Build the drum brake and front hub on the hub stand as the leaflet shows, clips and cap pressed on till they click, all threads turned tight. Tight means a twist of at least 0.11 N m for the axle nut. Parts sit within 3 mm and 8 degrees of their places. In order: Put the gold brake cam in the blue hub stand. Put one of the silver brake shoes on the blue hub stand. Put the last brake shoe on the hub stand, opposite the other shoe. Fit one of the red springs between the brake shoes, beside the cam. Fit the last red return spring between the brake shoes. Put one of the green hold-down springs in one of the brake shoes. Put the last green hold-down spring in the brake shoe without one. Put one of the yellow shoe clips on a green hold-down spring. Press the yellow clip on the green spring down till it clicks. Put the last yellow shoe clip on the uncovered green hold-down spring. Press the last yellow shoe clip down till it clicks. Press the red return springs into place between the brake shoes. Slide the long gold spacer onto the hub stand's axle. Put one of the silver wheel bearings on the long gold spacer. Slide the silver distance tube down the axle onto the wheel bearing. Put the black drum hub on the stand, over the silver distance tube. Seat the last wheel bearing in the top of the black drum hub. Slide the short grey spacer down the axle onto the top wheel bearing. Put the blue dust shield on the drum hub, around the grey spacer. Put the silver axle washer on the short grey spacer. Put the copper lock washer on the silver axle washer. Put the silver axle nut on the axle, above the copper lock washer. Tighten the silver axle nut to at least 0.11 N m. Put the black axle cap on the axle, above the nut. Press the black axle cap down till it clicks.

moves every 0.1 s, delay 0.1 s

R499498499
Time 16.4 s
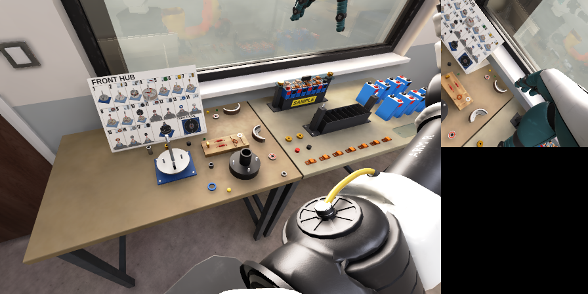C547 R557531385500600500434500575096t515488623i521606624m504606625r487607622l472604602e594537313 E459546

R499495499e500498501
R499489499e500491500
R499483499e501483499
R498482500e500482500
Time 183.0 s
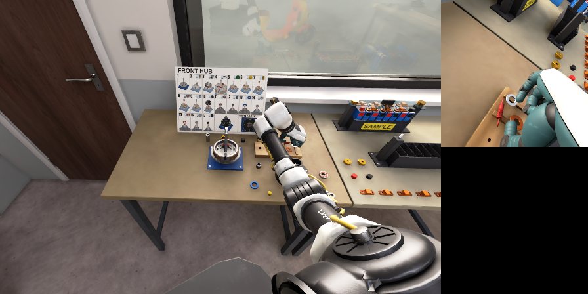C547 R575650400498599514599500510018t517524607i517570607m506544574r490540566l479539560e554612310 E473546

hold
hold
Rt500499501i499501502
Rt501494509i498508511
Rt501482516i498522517
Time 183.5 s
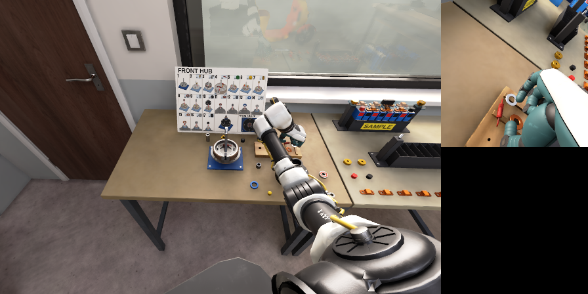C547 R574650400498599514600500510019t517523607i517571609m506544575r490540566l479539560e554612310 E473546

Rt501473515i499528513
Rt498472507i500522505
Rt499483501i501510500
Rt498493499i501506499
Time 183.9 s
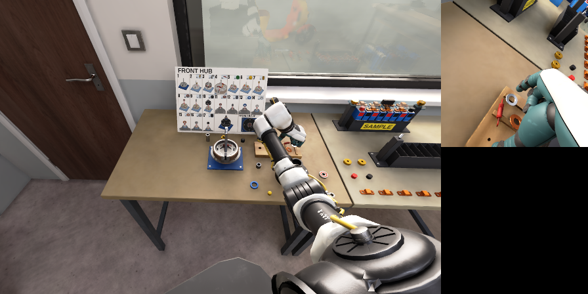C547 R574650400498599514600500510065t517493624i515602625m506544574r490540566l479539560e554612310 E473546

Rt498497499i500503499
Rt499498499
R500497499499498499500t500512501i500492501
R501493502494493499500t500517501i500488501
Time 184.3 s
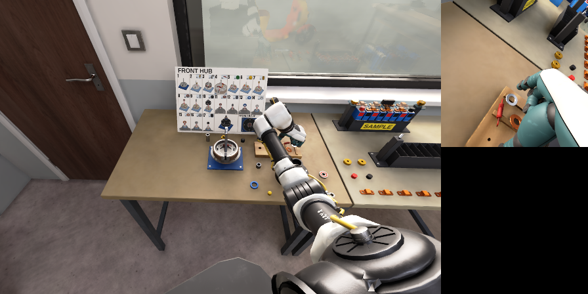C547 R574650400498599514599500510069t515489623i515603624m506544574r490540566l479539560e554613310 E473546

R502490504490489498500t500516501i500489500
R502489504488488498500t500513500i500494499
R501492503490490498500t500514500i500492499
R501494501495495498500t500513500i500488500
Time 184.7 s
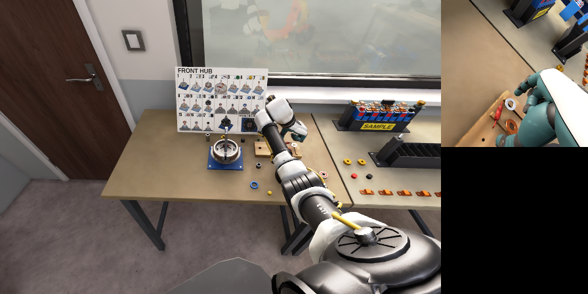C547 R575647401500600499597500525042t515509624i515590625m506544575r490540566l479539560e552609313 E473546

R500497499t500511500i500488500
R500498498500500500500t500509500i500488500
Rt500508500i500488500
Rt500499500i500497500
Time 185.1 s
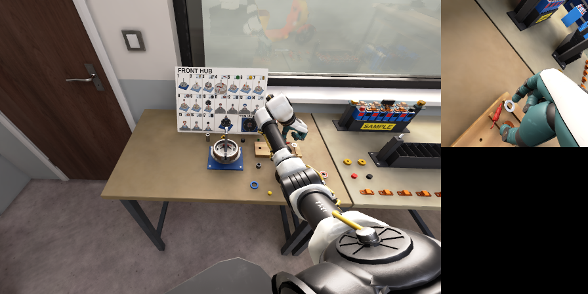C547 R576647401501600496596500527021t515523624i515574625m506543574r490540566l479539560e551608315 E473546

Rt501509498i501489498m500500498r500500499l500500498
Rt500503499i500495499m500500499r499500500l501500500
Rt501513497i502486497m500500498r500500498l500500498
Rt499497501i499503501m500500501r500500501l500500501
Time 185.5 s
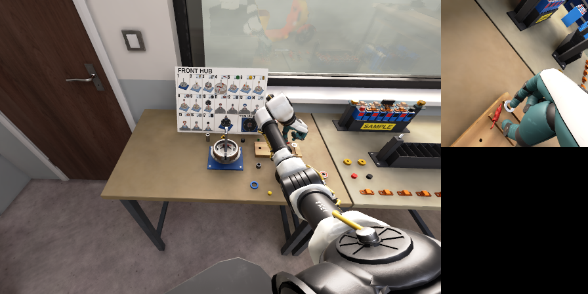C547 R576647401501600497596500527008t516531623i516563624m506543573r490540565l479539559e551608315 E473546

Rt500506499i500494499m500500499r500500499l500500499
Rt499495501i498504501m500500501r500500501l500500501
Ri499503501m500500501r500500501
Rt499495501
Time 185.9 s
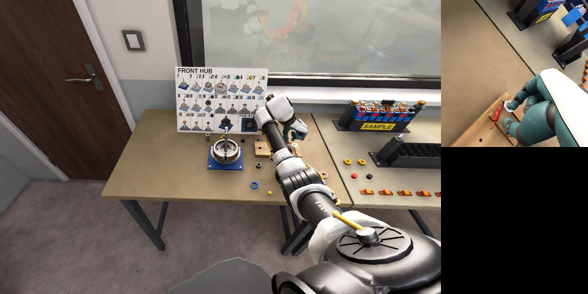C547 R576647401501600497596500527007t515531623i515562624m506543573r490540565l478539559e551608315 E473546

Rt500497501
R499499499
R498503503
R498506505
R498505504
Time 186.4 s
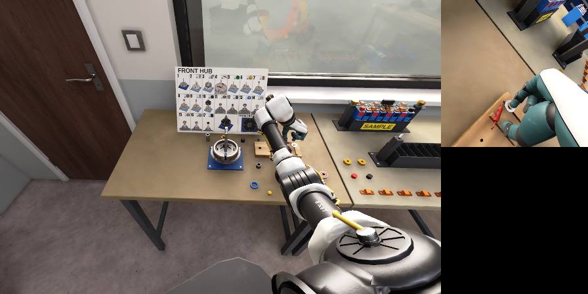C547 R575648402501600497596500527013t515527624i515566625m506543574r490540566l478539559e551607316 E473546

R498504502
R499503500
R500502499
R500500498
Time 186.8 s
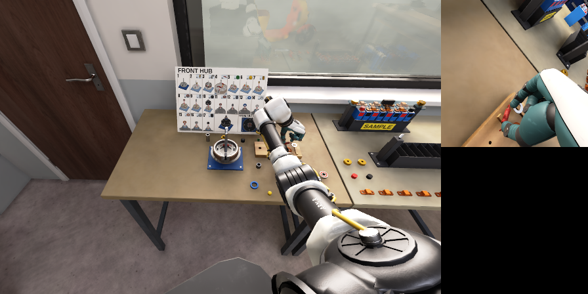C547 R575651404501600496596500527013t515527624i515566625m506543574r490540566l478539559e549606317 E473546

hold
Rt500506500i500495500
hold
Ri501494500
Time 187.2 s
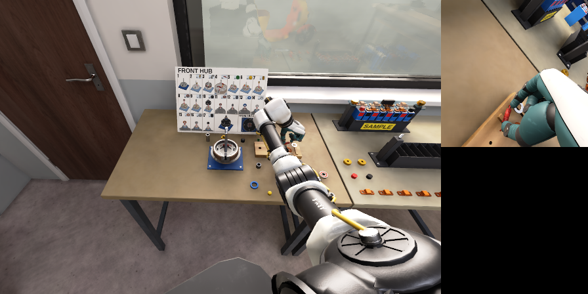C547 R575651404501600497596500527010t515529625i515564626m506543574r490540566l478539559e549607317 E473546

Rt500502499i500498499
Rt501505498i501494498m500500498r500500499l501500499
Rt501507498i501493498m500500497r500500497l501500497
Rm500500497
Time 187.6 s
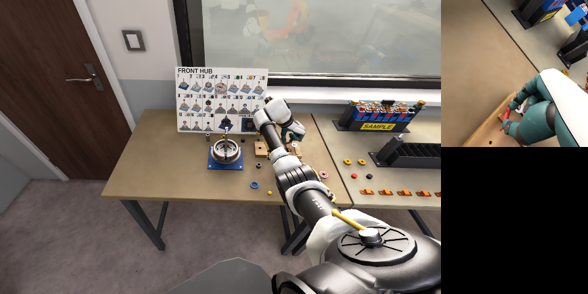C547 R575651404501600497596500527006t515531624i516560625m506544574r490540566l478539559e549607317 E473546

Rm500500497r500500497l500500497
Rm500500497r500500497l500500498
Rm500500497l500501498
Rm500500497r500501498
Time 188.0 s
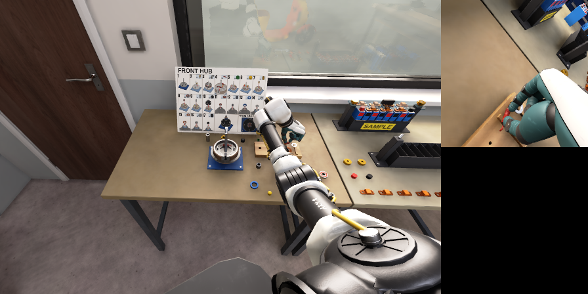C547 R575651404501600497596500527002t515534623i516558625m507544570r490540562l479539556e549606317 E473546

Rl500501499
hold
Rr500501499l500500499
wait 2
R499497499
R499495499
R499493499t500502500l501500501
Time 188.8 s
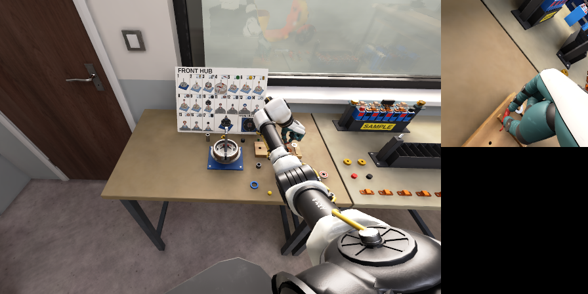C547 R575651404501600497596500527002t515534623i516558625m507544567r490542559l478540553e549606317 E473546

R500491498i500498500
R500489498m500500501r500500501
R500490498t500502500i500499500
R499492499i500498500
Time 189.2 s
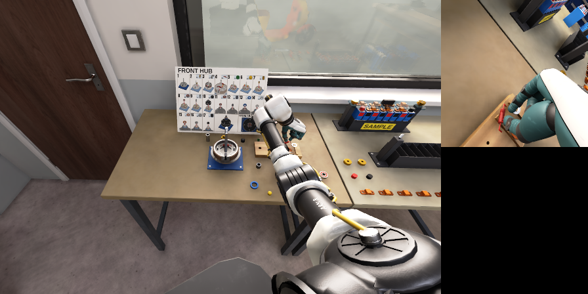C547 R575648404501600497596500527000t516536623i516556625m507544567r490542560l479540554e549606317 E473546

Rt499502501i500498501m500500507r500499506l500499505
Ri500498501
Rt500503501i501496501
Rt500505500
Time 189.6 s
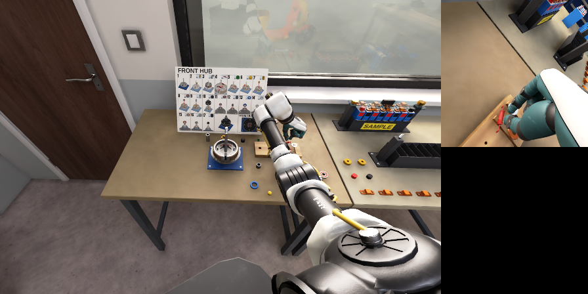C547 R575647404501600497596500527000t515538624i516555626m507543573r491540565l479539558e549606317 E473546

Rt500504500i500497500
Rt500505498i500494498m500500499r500500499l500500499
Ri500496499m500500498
Rt500493501i499510502
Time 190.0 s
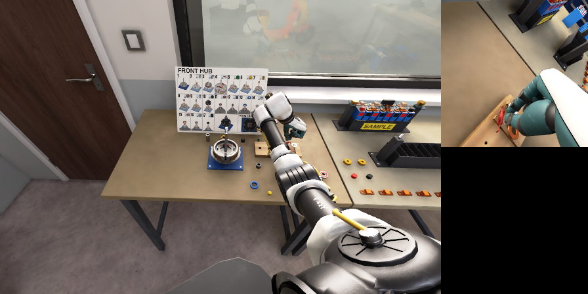C547 R575647404501600497596500527000t515540625i517551626m507544574r490541566l479539559e549606317 E473546

Rt500479503i497533503m499500500
Rt498460501i497547500r500500501l500500501
Rt501461498i500545496m500500502
Rt501469496i501528495
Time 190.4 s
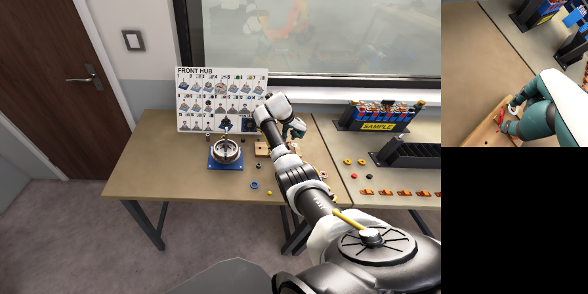C547 R575647404501600497596500527027t514519628i514577629m506544573r491540565l479539559e549606317 E473546

hold
hold
hold
R501498497501491500500t500507501i500495501
